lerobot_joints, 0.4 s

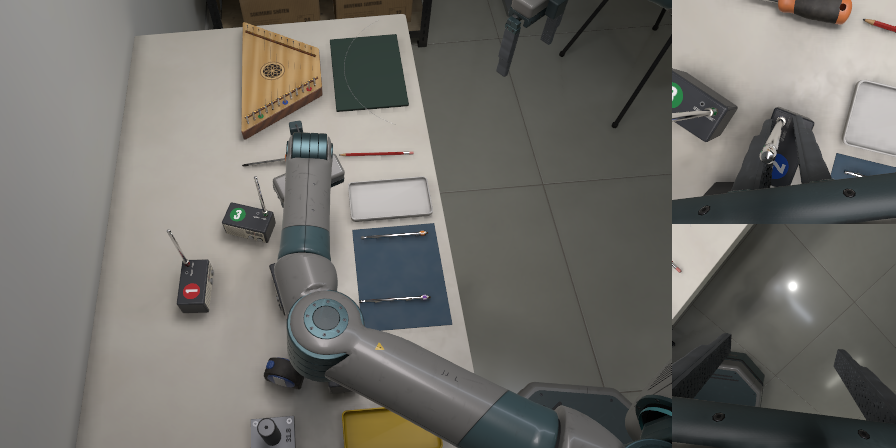R joints 98 39 -83 70 -88 103 -148, 721 -334 213, 0 0 -100, 0 -100 0, 128. L joints 93 28 -100 68 90 -71 -153, 804 202 69, 22 -6 -97, -24 -97 1, 23. Torso joints 627. Camera 228 550 1126, 41 -30 -86, -64 -77 -4
{"right_j1.pos": 98.2, "right_j2.pos": 38.6, "right_j3.pos": -83.3, "right_j4.pos": 70.3, "right_j5.pos": -88.0, "right_j6.pos": 103.1, "right_j7.pos": -147.6, "right_grip.pos": 100, "left_j1.pos": 93.2, "left_j2.pos": 27.5, "left_j3.pos": -99.5, "left_j4.pos": 68.2, "left_j5.pos": 89.8, "left_j6.pos": -71.5, "left_j7.pos": -152.6, "left_grip.pos": 18, "t1.pos": 627.2}

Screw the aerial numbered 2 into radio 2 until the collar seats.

{"right_j1.pos": 97.9, "right_j2.pos": 38.7, "right_j3.pos": -83.4, "right_j4.pos": 70.5, "right_j5.pos": -88.1, "right_j6.pos": 102.8, "right_j7.pos": -147.6, "right_grip.pos": 100, "left_j1.pos": 94.8, "left_j2.pos": 19.7, "left_j3.pos": -103.9, "left_j4.pos": 62.8, "left_j5.pos": 85.8, "left_j6.pos": -79.4, "left_j7.pos": -96.2, "left_grip.pos": 18, "t1.pos": 630.8}
